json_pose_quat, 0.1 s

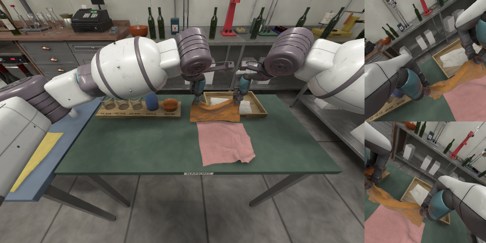R 705 -239 995, 0 4 -100, 100 -1 -1, 0, tips 23 42 153, 26 60 154, 9 56 78. L 701 -60 994, -1 -4 -100, -100 1 1, 0, tips 22 -41 153, 27 -59 154, 9 -56 78. Base. Head 0 46. Camera 234 0 1333, 70 0 -72, 0 -100 0
{"right": {"position": [0.705, -0.239, 0.995], "rotation": [0.017, -0.711, -0.703, -0.013], "gripper": 0.000, "thumb": [0.023, 0.042, 0.153], "index": [0.026, 0.060, 0.154], "middle": [0.009, 0.056, 0.078]}, "left": {"position": [0.701, -0.060, 0.994], "rotation": [0.019, 0.702, -0.712, 0.011], "gripper": 0.000, "thumb": [0.022, -0.041, 0.153], "index": [0.027, -0.059, 0.154], "middle": [0.009, -0.056, 0.078]}, "base": [0.000, 0.000, 0.000], "head": [0.001, 0.801]}

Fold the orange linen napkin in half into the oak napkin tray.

{"right": {"position": [0.729, -0.293, 0.997], "rotation": [0.014, -0.705, -0.709, -0.016], "thumb": [0.023, 0.056, 0.149], "index": [0.028, 0.049, 0.150], "middle": [0.008, 0.056, 0.078]}, "left": {"position": [0.723, -0.113, 0.995], "rotation": [0.016, 0.708, -0.706, 0.014], "thumb": [0.023, -0.054, 0.149], "index": [0.028, -0.048, 0.149]}}
